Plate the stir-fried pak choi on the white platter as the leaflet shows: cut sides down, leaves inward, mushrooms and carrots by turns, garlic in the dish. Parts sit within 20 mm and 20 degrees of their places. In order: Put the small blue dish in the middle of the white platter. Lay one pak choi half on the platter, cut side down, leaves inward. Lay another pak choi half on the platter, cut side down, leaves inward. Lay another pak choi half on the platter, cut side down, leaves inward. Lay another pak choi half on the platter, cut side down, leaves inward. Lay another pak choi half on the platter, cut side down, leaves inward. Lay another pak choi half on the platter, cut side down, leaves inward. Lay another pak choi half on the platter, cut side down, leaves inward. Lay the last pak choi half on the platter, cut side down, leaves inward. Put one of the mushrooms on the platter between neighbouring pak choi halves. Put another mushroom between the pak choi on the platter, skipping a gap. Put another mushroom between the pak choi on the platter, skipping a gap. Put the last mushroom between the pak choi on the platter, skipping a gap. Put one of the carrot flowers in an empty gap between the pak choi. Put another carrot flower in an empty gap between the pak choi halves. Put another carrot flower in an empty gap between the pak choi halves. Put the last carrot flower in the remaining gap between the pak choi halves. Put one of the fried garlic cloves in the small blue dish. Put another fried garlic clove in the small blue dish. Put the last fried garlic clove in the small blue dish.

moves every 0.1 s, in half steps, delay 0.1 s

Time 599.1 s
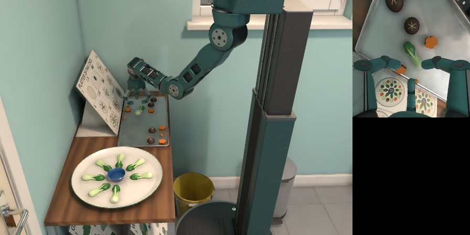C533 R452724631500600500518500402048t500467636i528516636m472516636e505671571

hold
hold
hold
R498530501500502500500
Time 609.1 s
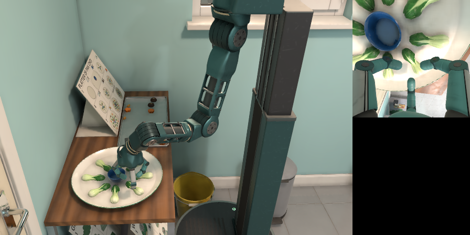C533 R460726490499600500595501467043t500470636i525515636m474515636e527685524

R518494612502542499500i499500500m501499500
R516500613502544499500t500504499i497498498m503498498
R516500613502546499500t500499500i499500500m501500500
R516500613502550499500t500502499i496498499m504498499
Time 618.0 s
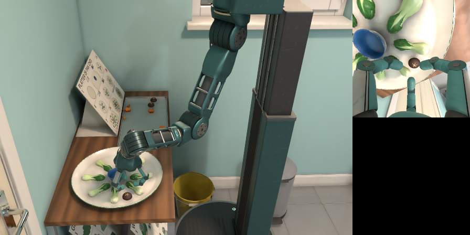C533 R457724483491599495543499410040t500471637i525514637m476514637e518680513

R523498604493514520500
R523502604498516517500
R522500603501516513500
R522500600502518508500
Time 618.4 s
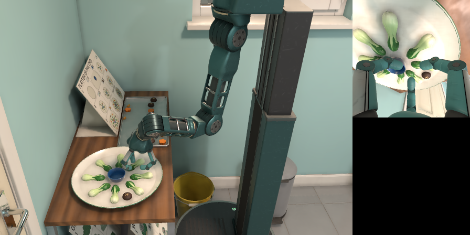C533 R461722505475596491533499406040t500471637i525514637m476514637e533687530

R522502600504522502500
R521502601503524498500
R520500599506524494500
R518500600506526490500
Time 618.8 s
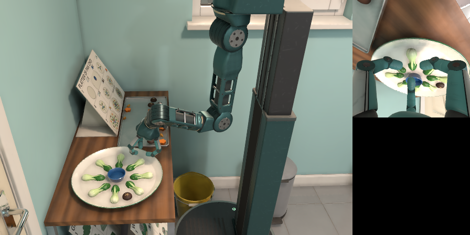C533 R466723528471596496519501402040t500471637i525514637m476514637e543688537

R518502600504528484500
R518506600502528478500
R517508599499526473500
R513506584496522472500
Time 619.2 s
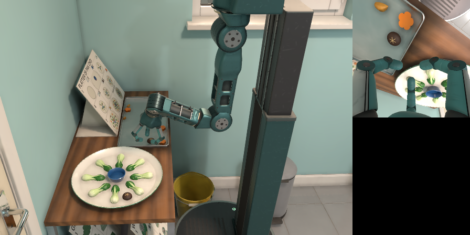C533 R470723550482598502499502400040t500471637i525514637m476514637e542688537

R510506566494516473500
R505504536496510481500
hold
hold
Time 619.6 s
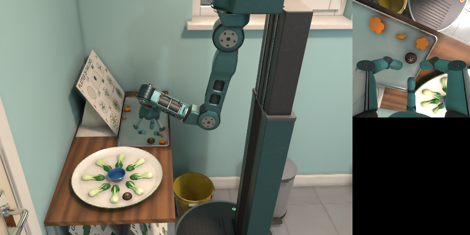C533 R472725564500600499487499401040t500471637i525514637m476514637e533687539

hold
hold
R500530500
R501558497500502500500
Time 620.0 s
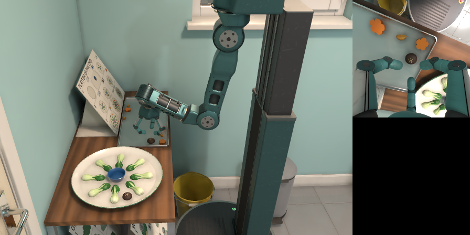C533 R473724564500600500487500401040t500471637i525514637m476514637e532687539

R502558496
R502542499501500502500
R500528500
R500516500
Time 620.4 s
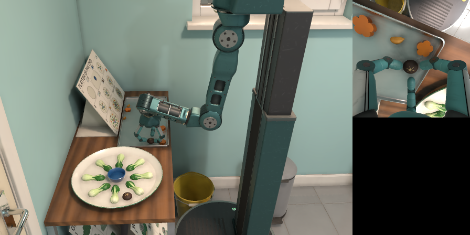C533 R473735563500600500486500401040t500471637i525514637m476514637e535687538

R500506500
hold
Rt500503500i497498500m503498500
Rt500506500i495497500m505497500
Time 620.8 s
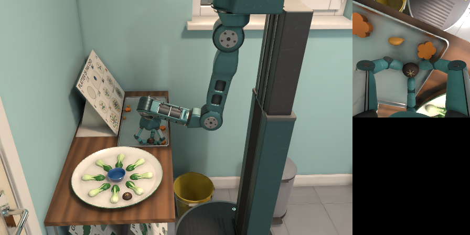C533 R473738563500600500486500401040t500471637i524514637m476514637e536687538

hold
Rt500504500i495497500m505497500
Rt500498500i499500500m501500500
Rt500500499i498499498m502499498
Ri498499498
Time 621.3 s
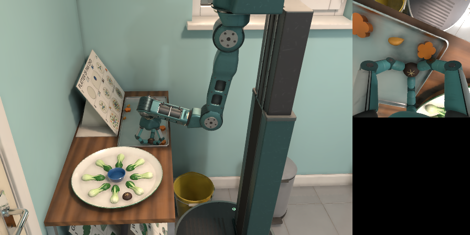C533 R473737563500600500486500401031t500475637i520512637m480512637e536687538

hold
Rm502499499
R500494500
R500484500
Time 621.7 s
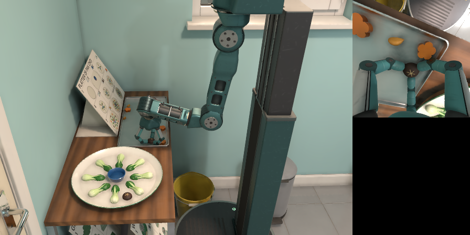C533 R473737563500600500486500401031t500475636i520511636m480512636e536687538

R500468500
R500452500
R500440500
R498438501
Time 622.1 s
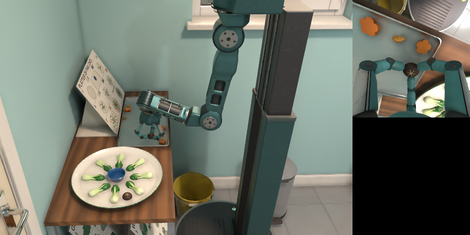C533 R473729563500600500486500401031t500475636i520511636m480512636e535687538

R500462500
R500488500
hold
hold
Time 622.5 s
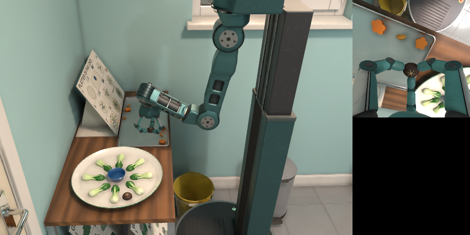C533 R473723563500600500486500401031t500475636i520511636m480512636e532687539

R482500476500488500500
R462500453500472500500
R445500432500460500500
R436500419500456500500
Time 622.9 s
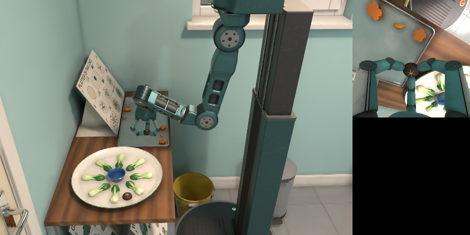C533 R467723557500600500500500400031t500475636i520511636m480512636e530687538

R433500414500456500500
R433500414498458501500
R433500414498460501500
R433500414498462501500
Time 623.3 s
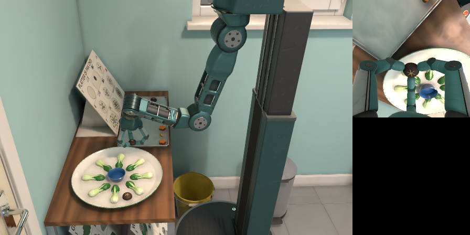C533 R453723538500600501532501405031t500475636i520511636m480512636e522685533

R433500414498462501500
R434498416498464501500
R434498416498468501500
R434500416498470501500
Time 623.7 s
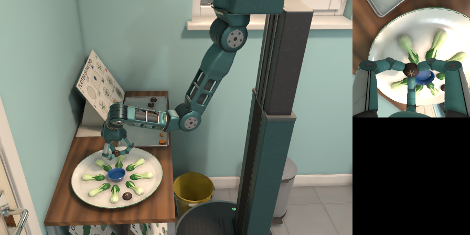C533 R439723519500600500556500417031t500475636i520511636m480512636e511680526

R431500415498470501500
R431502415499472503500
R435510418499474503500
R440524423498476501500
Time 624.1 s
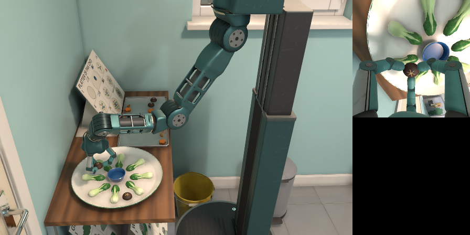C533 R424723501500600501573500432031t500475636i520511636m480512636e498671517

R460544449498484501500
R480556477499492503500
R492548493499498503500
R497532499
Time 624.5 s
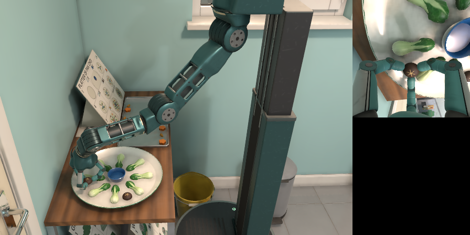C533 R417733491501600501580500440031t500475636i520511636m480512636e489661509

R501520502
R501510502m501499500
R500504500i499500500
Rt500499500i501500500m499500500
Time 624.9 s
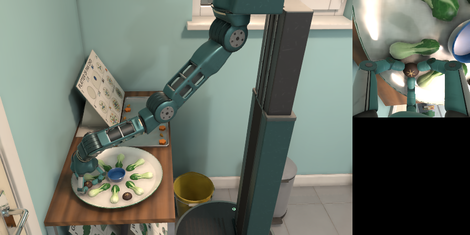C533 R417736491500600500580500439031t500475636i520511636m480512636e487659509

Rt500498500i501501500
Rt500497500i502501500m498501500
Rt500497500i503502500m497502500
Ri503502500
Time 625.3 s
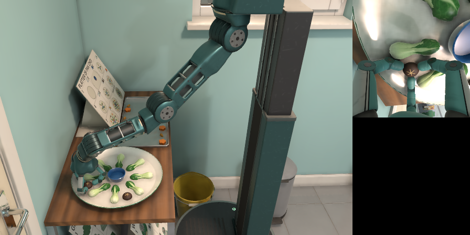C533 R417737491500600500580500439034t500473636i521512637m479512637e487659509

hold
hold
hold
R498482501
R500462504
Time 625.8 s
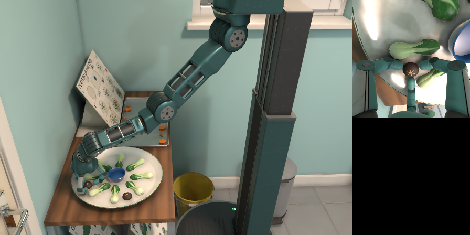C533 R417737491500600500580500439039t500472636i524514637m476514637e487659509

R507444521
R518436543i501501500m499501500
R525452573500502500500
R532478597499504498500
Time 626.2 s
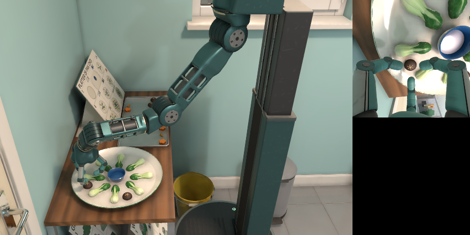C533 R418726495499600500580501439039t500472636i524514637m476514637e493666513

R538494607501506497500
R539500609502508499500
R538502607502508499500
R535500606500508500500
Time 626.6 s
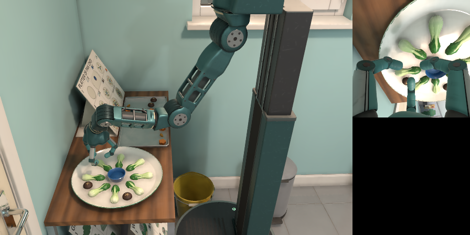C533 R426722518500600500577500436041t500471636i525514637m475514637e502676525

R536500608500510500500
R538500607502512499500
R538500607502512499500
R537500605502512499500
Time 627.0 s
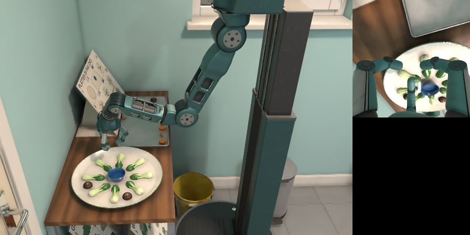C533 R434722541499600500572500431041t500471636i525514637m475514637e510681534

R537500605502512499500
R536502608500514500500
R536502608500514500500
R537500605502514499500
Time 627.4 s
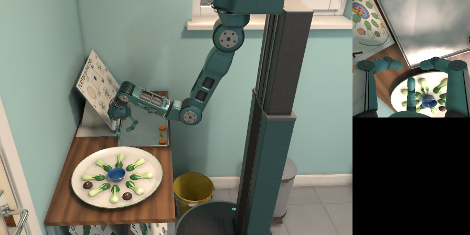C533 R441723564500600500565500424041t500471636i525514637m475514637e516683542

R537498605502514499500
R537500605502514499500
R537500605502514499500
R537500605502512499500
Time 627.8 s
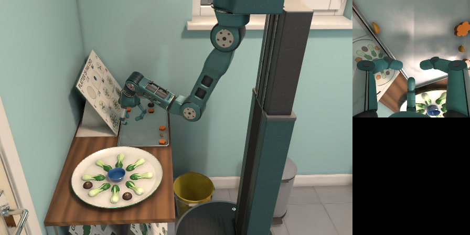C533 R449723587500600500557500418041t500471636i525514637m475514637e518683549

R538500607500512500500
R536500608501512502500
R537500605503510501500
R537500605502508499500
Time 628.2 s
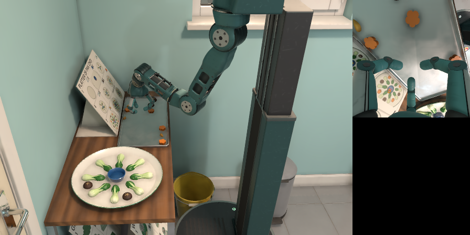C533 R457723611500600499549499413041t500471636i525514637m475514637e517681558

R537504605502508499500
R536506604503508501500
R531508591
R524506571500502500500
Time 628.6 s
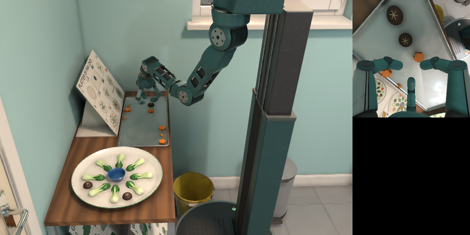C533 R465724634500600500543500410041t500471636i525514637m475514637e516676569

R516504539500502500500
hold
R500500500
hold
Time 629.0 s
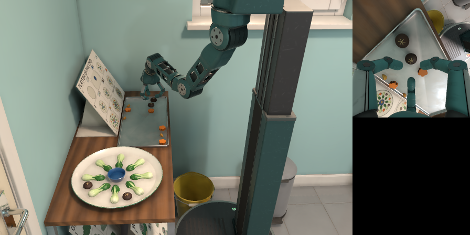C533 R468725644500600499542499409041t500471636i525514637m475514637e516673576

R499504498
R501530502502502499500
R503556505502504499500
R500558504
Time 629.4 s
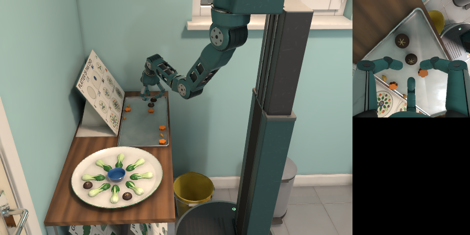C533 R468727644500600500542500409041t500471636i525514637m475514637e516673575

R499544503
R500528500
R502516499
hold
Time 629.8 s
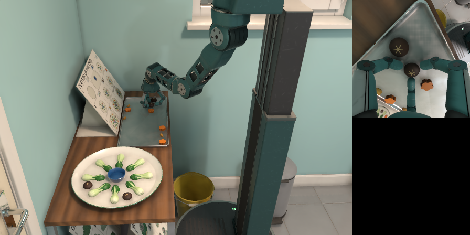C533 R468737644500600500541500409041t500471636i525514637m475514637e515673576

hold
Rt500503500i498499500m502499500
Rt500505500i496497500m504498500
Rt500505500
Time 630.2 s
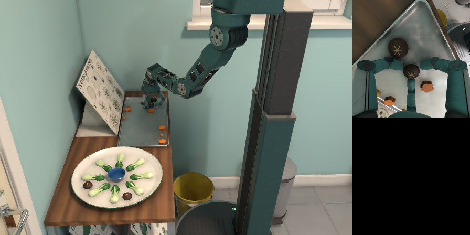C533 R469738644500600501541500409039t500473636i524514636m476514636e515673576

Rt500504500i496498500m504498500
Ri496498500m504498500
Rt500499499i498499499m502499499
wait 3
R500494500
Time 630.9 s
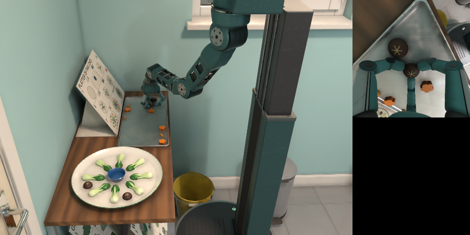C533 R469738644500600501541500409032t500475636i521512636m479512636e515673576

R500484500
R500466500
R500452500
R500438500
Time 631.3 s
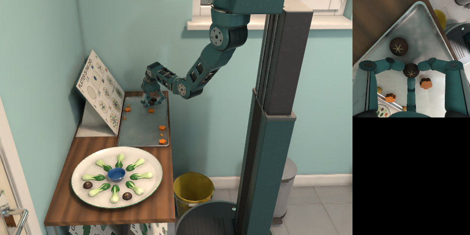C533 R469734644500600501541501409032t500475636i521512636m479512636e516673575

R500436500
R500458500
hold
hold
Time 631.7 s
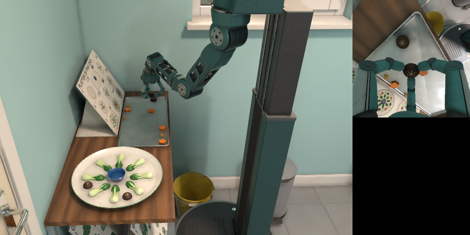C533 R469723644500600501541501409032t500475636i521512636m479512636e516673576

hold
R489500469498496501500
R479500438498490501500
R471500413500484500500
